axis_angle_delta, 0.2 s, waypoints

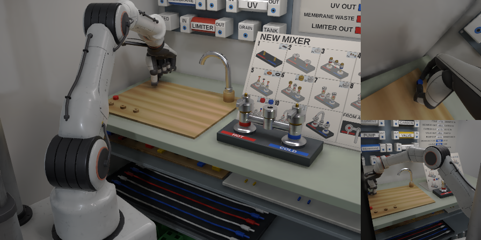R 678 495 8, 0 0 -100, 77 64 0, 5, tips 25 46 154, 26 84 157, 9 61 99, -14 57 89, -30 56 80. Base. Camera -274 -738 587, 59 68 -43, 74 -67 -4

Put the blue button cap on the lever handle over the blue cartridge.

position: 0.0 0.0 0.0; gripper: 0.0; thumb: 0.0 0.4 -0.1; index: 0.0 -0.3 -0.1; middle: 0.0 0.0 -0.4; ring: 0.0 0.0 -0.4; little: 0.1 0.0 -0.3
